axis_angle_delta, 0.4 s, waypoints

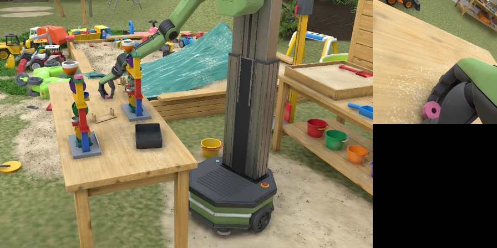R 486 -511 16, 0 0 -100, 63 -78 0, 23, tips 15 24 125, 21 63 126, 4 63 126, -12 57 122. Base. Camera 1552 1248 776, -62 -66 -42, -73 68 1

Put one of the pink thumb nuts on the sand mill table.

position: 0.0 0.0 0.0; rotation: -0.92 -0.10 -0.37 0.1; gripper: 3.7; thumb: 0.0 -0.8 0.0; index: 0.0 1.0 0.0; middle: 0.0 1.0 0.0; ring: 0.0 1.1 0.0
base: 0.0 0.0 0.0
